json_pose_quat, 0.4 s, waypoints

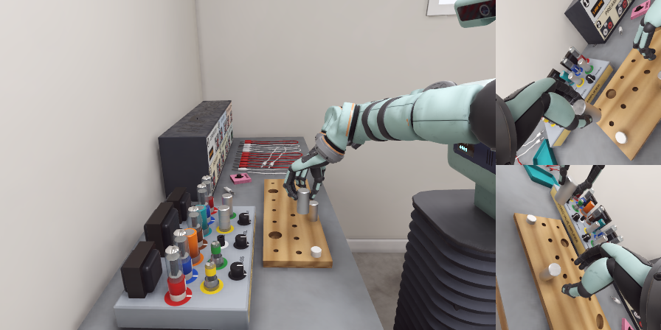R 483 -88 122, 0 0 -100, 88 47 0, 42, tips 13 12 105, 18 67 105, 4 67 105. L 530 87 174, 0 0 -100, -97 26 0, 23, tips 13 -20 104, 17 -56 105, 3 -55 105. Base. Camera 619 749 494, 5 -94 -35, -100 -4 -3
{"right": {"position": [0.483, -0.088, 0.122], "rotation": [0.000, 0.517, 0.856, -0.001], "gripper": 0.042, "thumb": [0.013, 0.012, 0.105], "index": [0.018, 0.067, 0.105], "middle": [0.004, 0.067, 0.105]}, "left": {"position": [0.530, 0.087, 0.174], "rotation": [0.000, -0.610, 0.792, -0.003], "gripper": 0.023, "thumb": [0.013, -0.020, 0.104], "index": [0.017, -0.056, 0.105], "middle": [0.003, -0.055, 0.105]}, "base": [0.000, 0.000, 0.000]}

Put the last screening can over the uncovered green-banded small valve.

{"right": {"position": [0.481, -0.060, 0.105], "rotation": [-0.001, 0.459, 0.889, 0.004], "gripper": 0.043, "thumb": [0.013, 0.013, 0.105]}, "left": {"position": [0.535, 0.090, 0.182], "rotation": [0.001, -0.610, 0.792, -0.002], "gripper": 0.008, "thumb": [0.014, -0.030, 0.102], "index": [0.017, -0.049, 0.104], "middle": [0.003, -0.053, 0.104]}}
